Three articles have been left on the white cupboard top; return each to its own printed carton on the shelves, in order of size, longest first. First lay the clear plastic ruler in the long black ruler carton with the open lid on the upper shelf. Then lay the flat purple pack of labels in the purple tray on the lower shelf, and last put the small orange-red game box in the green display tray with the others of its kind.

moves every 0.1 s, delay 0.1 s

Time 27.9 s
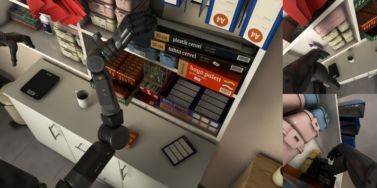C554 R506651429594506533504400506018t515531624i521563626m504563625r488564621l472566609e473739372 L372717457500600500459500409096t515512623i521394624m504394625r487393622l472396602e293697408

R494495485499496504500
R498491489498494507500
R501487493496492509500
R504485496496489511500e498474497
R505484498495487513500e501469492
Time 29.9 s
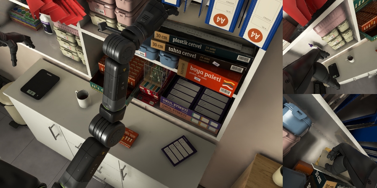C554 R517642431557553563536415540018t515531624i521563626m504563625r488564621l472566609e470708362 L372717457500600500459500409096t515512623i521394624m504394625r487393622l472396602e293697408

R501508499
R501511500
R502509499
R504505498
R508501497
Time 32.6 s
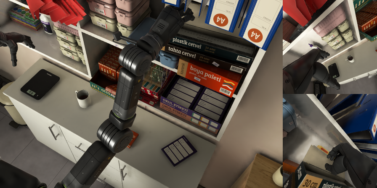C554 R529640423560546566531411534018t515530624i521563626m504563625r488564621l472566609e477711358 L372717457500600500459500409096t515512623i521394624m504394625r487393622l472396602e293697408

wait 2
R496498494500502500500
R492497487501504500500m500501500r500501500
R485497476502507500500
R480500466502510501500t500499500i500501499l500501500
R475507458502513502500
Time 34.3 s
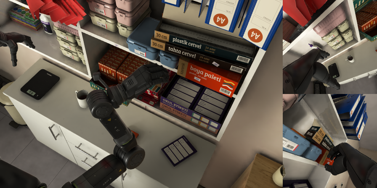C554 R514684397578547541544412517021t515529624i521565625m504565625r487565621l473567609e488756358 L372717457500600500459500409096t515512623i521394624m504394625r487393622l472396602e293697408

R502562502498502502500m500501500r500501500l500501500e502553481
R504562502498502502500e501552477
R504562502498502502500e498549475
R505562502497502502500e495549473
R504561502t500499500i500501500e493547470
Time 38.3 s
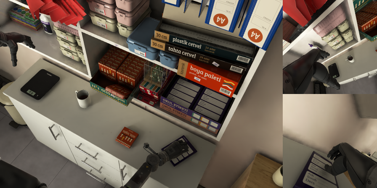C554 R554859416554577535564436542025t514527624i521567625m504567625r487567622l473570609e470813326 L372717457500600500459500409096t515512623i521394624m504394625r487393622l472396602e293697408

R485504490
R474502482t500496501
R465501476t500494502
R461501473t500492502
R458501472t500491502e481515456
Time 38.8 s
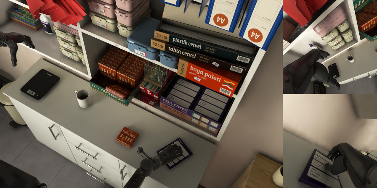C554 R542860408554576535564436542020t515531623i521567625m504567625r487567622l473570609e463820315 L372716457500600500459500409096t515512623i521394624m504394625r487393622l472396602e293697408

R458501471t500490502
R458502472t500489502
R459502472t500489502
R459503473t499489502
R461503474t499488502
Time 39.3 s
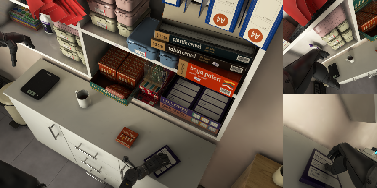C554 R523860396554576536564435542022t516530624i521567625m504567625r487567622l473570609e453824296 L372716457500600500459500409096t515512623i521394624m504394625r487393622l472396602e293697408

R467503478t499487502
R472503482t499487501e485500477
R480503487t499486501
R487502491
R494497495t498487501
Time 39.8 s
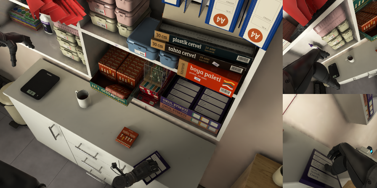C554 R512860389554576536564435542024t516528624i521567625m504567625r487567622l473570609e447825288 L372716457500600500459500409096t515512623i521394624m504394625r487393622l472396602e293697408

R496492497t498486501i500501500m500501500r500501500l500501500
R493487494501500498500
R485485489502500495500t499490501i500503501m500503500r500503500l500503500
R470489480506500491500t501502500i500502500e472499477
R459495473508500487500t501507499i500503500m500503500r500503500l500503500e467497472
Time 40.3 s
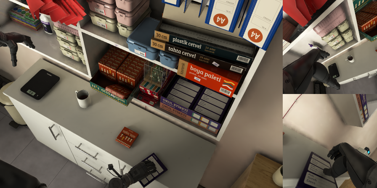C554 R506854384558572538560431540041t514513625i521570626m504569625r487570622l473572609e441824281 L372716457500600500459500409096t515512623i521394624m504394625r487393622l472396602e293697408

R458500473509500487500t501509499
R467500479507500489500
R482500489505500494500
hold
hold
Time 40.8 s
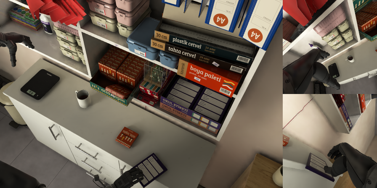C554 R493854376568559544549419532034t515522624i521571625m504571625r487572622l473574609e433822273 L372716457500600500459500409096t515512623i521394624m504394625r487393622l472396602e293697408

hold
hold
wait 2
R501500501
hold
hold
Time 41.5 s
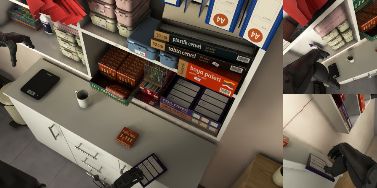C554 R494854376568559544549419532034t515522624i521571625m504571625r487572622l473574609e433822273 L372716457500600500459500409096t515512623i521394624m504394625r487393622l472396602e293697408

R500500501
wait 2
R500502499501499498500
R499504498502499497500
R498509497504499494500
R497512496506499491500t500501500m500499500l500499500
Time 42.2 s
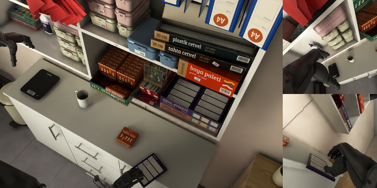C554 R493855376569556546547417531034t515522624i521571625m504571625r487572622l473574609e435822273 L372716457500600500459500409096t515512623i521394624m504394625r487393622l472396602e293697408

R495517494509498487500i500499500
R495520493510497485500i500501500r500499500
R496520494510497485500t500501500i500499500
R498519496510497486500t500502500i500498500m500499500r500498500l500499500
R501516499508498489500t500504500i500498500
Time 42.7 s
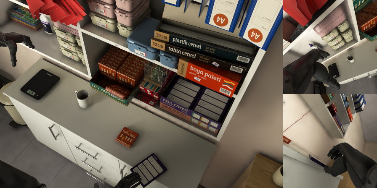C554 R492862373576535554529406521033t515523624i521572625m504570625r487571622l473573609e440824279 L372716457500600500459500409096t515512623i521394624m504394625r487393622l472396602e293697408

R506512503506498492500t500502500m500497500r500498500l500498500
R512507508504499495500t500503500i500499500m500499500r500498500l500498500
R515504511503500497500t501507498i500496499m500497499r500497500l500497500
R515502512501500498500t500500499i500499500m500499500r500498500
R514501510500500499500t500504499i500498500m500498500l500498500
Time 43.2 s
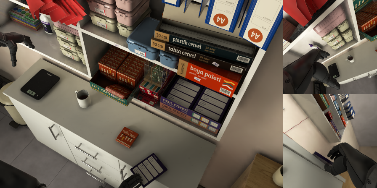C554 R496867376578519559515402511023t516529624i521567625m504567625r487567622l472570609e444827294 L372716457500600500459500409096t515512623i521394624m504394625r487393622l472396602e293697408

R511500507500500499500t499498501i500500501
R507500504t500500501i500499500
R503500502t500507499i500495499m500497499
Rt500499500i500499500m501500500
hold
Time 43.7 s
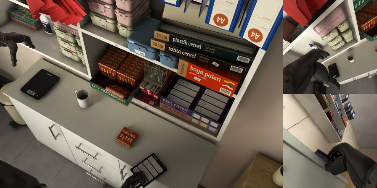C554 R499867379579518559514402511017t515532623i521565625m504565625r487567622l472569609e446827297 L372716457500600500459500409096t515512623i521394624m504394625r487393622l472396602e293697408

Rt500499501i500500501m500498501r500497500l500497500
Rt500502501i500496500m500496500r500495500l500495500
Ri500495500m500495500r500495500l500495500
Rt500504500i500494500m500495500r500495500l500495500
Rt500505500i500495500m500495500r500495500l500495500
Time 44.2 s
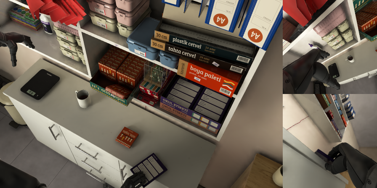C554 R499867379579518559514402511015t515531625i521561625m504561625r487562622l472564609e446827297 L372716457500600500459500409096t515512623i521394624m504394625r487393622l472396602e293697408

Rt500505500i500494500m500495500r500495500l500494500
Rt500505500i500494500m500494500r500495500l500494500
Rt500504499i500497499m500499499r500494500l500495500
Rt501511496i500494497m500498498
Rt502518493i499491496m500496497
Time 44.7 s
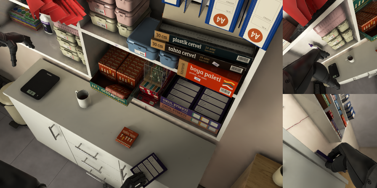C554 R499867379579518559514402511007t515534625i521557626m504557626r487555622l472556609e446827297 L372716457500600500459500409096t515512623i521394624m504394625r487393622l472396602e293697408

Rt502519493i499490496r501497499
R500497500i499488496m500493497l501499500
R500494500
R499488499501500499500
R498482498t501517494r500498499l500499500
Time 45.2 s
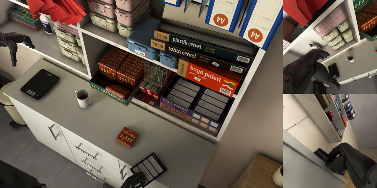C554 R499866379579518559514402511005t516537624i521558626m504556625r488553622l473554609e446826295 L372716457500600500459500409096t515512623i521394624m504394625r487393622l472396602e293697408

R497476498501500498500
R497473498e499496478
R498474498500500498500e499496481
R498478498e499496484
R498484498
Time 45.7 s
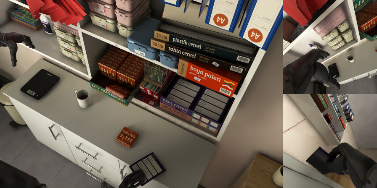C554 R498855378579515559511401510005t516537624i521558626m504556625r488552622l472553609e446824286 L372716457500600500459500409096t515512623i521394624m504394625r487393622l472396602e293697408

R499489499501500499500
Rt499517494i500487495m501495498
hold
R500499500
hold
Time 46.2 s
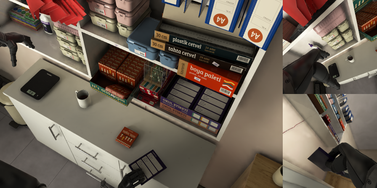C554 R498851378579514559510401510005t516537624i522557626m504557625r488553622l472553609e446824284 L372716457500600500459500409096t515512623i521394624m504394625r487393622l472396602e293697408

hold
R501493502499500500500
R501486504497501501500
R502472507494503501500
R503461508492504502500
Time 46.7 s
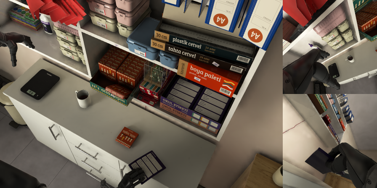C554 R498848379580516558511401512005t516537624i522557626m505557625r488553622l472553609e446823281 L372716457500600500459500409096t515512623i521394624m504394625r487393622l472396602e293697408

R507448510490504503500e493496481
R510441510489504504500
R513436508489503503500
R516436505490501503500
R520437501491498502500
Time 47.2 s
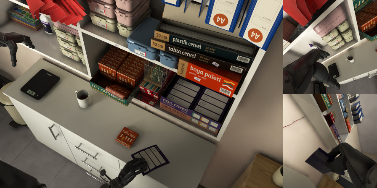C554 R502823382582530549518406528005t516537624i522557626m505557625r488553622l472553609e442822275 L372716457500600500459500409096t515512623i521394624m504394625r487393622l472396602e293697408

R521438497492496502500
R522439492494494501500e527487489
R522440488496493501500e547475479
R522441485498491500500e558462471
R520442483500490499500e555454468
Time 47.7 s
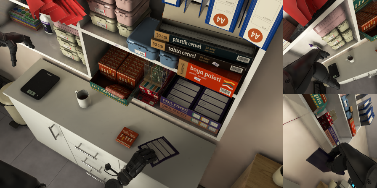C554 R512794379577537552517410539005t516537624i522557626m505557625r488553622l472553609e457814268 L372716457500600500459500409096t515512623i521394624m504394625r487393622l472396602e293697408

R518441481502489498500
R515442480503489498500
R513441480505488497500
R512441480506487496500
R511441480508487495500
